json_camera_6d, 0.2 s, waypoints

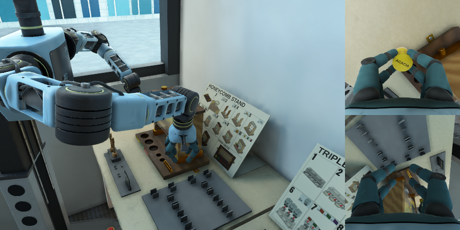R 30 132 796, 0 78 62, -100 2 -3, 27, tips 18 -22 131, 19 22 131, -19 22 131, -19 -22 132. L -175 15 1283, 10 80 59, 99 0 -17, 17, tips 19 17 130, 19 -17 130, -19 -18 130, -19 18 130. Base. Camera 717, 0 -88 -48
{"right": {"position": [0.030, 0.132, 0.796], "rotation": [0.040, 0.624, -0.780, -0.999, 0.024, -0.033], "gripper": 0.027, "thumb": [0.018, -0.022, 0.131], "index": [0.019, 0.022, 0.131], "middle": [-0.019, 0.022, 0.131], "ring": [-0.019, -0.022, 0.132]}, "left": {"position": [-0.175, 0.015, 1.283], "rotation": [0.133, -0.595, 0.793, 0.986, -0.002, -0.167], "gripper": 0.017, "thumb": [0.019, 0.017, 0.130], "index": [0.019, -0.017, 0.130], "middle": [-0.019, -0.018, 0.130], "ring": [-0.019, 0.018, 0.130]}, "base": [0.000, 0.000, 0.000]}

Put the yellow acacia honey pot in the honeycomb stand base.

{"right": {"position": [0.030, 0.132, 0.796], "rotation": [0.040, 0.625, -0.780, -0.999, 0.024, -0.033], "gripper": 0.027, "thumb": [0.018, -0.022, 0.131], "index": [0.019, 0.022, 0.131], "middle": [-0.019, 0.022, 0.131], "ring": [-0.019, -0.022, 0.131]}, "left": {"position": [-0.156, 0.037, 1.233], "rotation": [0.476, -0.534, 0.698, 0.868, 0.161, -0.469], "gripper": 0.003, "thumb": [0.018, 0.004, 0.125], "index": [0.019, 0.003, 0.122], "middle": [-0.019, 0.003, 0.121], "ring": [-0.019, -0.003, 0.121]}, "base": [0.000, 0.000, 0.000]}
